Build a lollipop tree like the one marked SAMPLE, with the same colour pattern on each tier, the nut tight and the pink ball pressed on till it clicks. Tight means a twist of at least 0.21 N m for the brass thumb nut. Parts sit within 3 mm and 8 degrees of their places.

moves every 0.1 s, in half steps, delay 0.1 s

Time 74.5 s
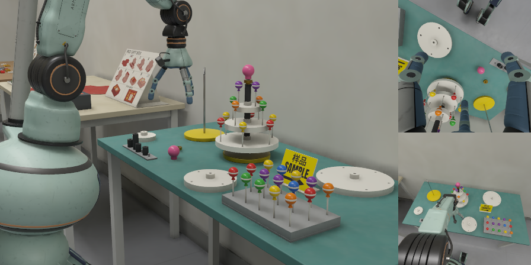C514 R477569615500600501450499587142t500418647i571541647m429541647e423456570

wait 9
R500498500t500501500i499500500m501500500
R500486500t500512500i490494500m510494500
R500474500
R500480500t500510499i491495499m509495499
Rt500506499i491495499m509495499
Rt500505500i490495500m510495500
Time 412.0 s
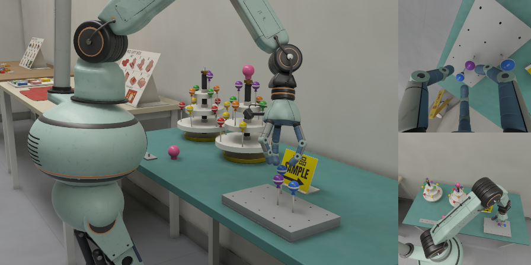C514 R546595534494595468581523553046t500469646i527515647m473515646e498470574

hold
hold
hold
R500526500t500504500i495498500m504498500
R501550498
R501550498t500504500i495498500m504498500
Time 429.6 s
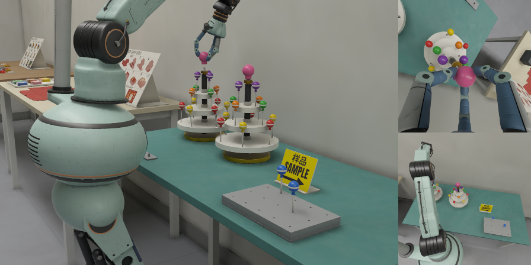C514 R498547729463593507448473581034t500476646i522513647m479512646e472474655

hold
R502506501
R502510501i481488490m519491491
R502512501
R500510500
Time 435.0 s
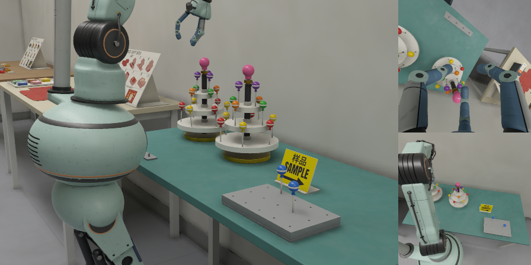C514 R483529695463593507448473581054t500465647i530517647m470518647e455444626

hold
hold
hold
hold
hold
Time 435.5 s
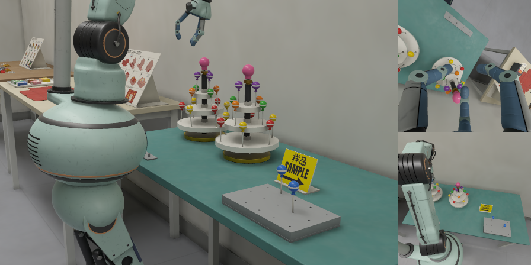C514 R483529695463593507448473581054t500465647i530517647m470518647e455444626

done
